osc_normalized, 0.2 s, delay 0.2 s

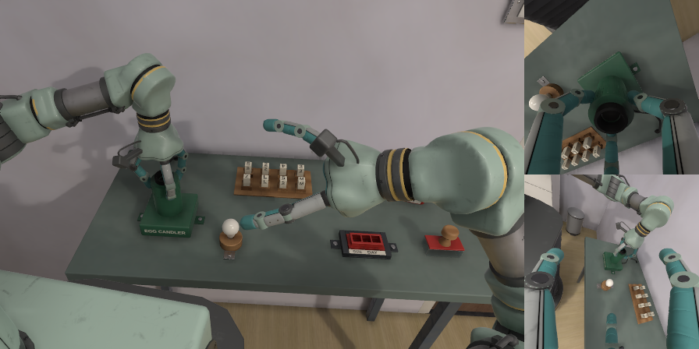R 343 -166 301, 28 83 -48, 95 -31 2, 142, tips 0 -82 147, 71 41 147, -71 41 147. L 508 88 110, 0 0 -100, -8 100 0, 52, tips 0 34 146, 30 -18 146, -29 -17 146. Camera -43 -192 641, 76 10 -64, 16 -99 4

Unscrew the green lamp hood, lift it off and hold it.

[0.000, 0.000, 0.000, 0.000, 0.000, 0.000, -1.00, 0.000, 0.000, 0.000, 0.000, 0.000, 0.000, 0.000, 0.000, 0.000, -0.001, 0.001, 0.002, 0.002, 0.002, 0.094, 0.33, 0.000, 0.120, 0.038, 0.152, -0.093, 0.063, -0.155, -0.076, 0.063]
